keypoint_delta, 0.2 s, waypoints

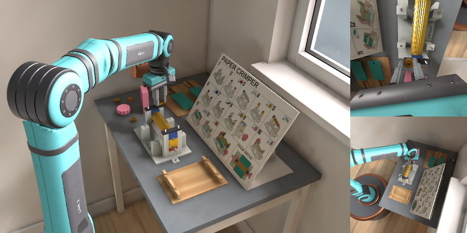R -58 761 1121, 0 100 0, -74 0 -68, 23. Camera 903, 0 60 80, 100 0 0

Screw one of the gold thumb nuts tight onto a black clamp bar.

R500502499488500474512500526
